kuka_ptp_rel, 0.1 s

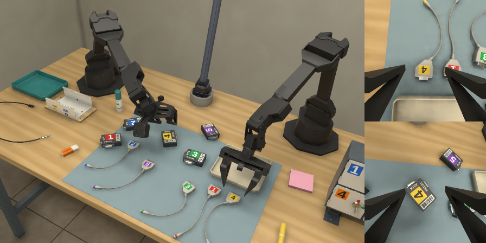R joints 47 33 75 34 80 42, 305 -38 85, -46 31 -83, 12 95 29, 66. L joints 30 15 107 166 -36 30, 477 258 58, 40 -8 -91, -17 -99 1, 66. Camera 1156 304 828, -74 -25 -62, -35 94 4

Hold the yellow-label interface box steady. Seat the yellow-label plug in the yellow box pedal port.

R: PTP_REL {A1 0.88, A2 1.49, A3 -3.38, A4 -2.74, A5 2.17, A6 -0.76}
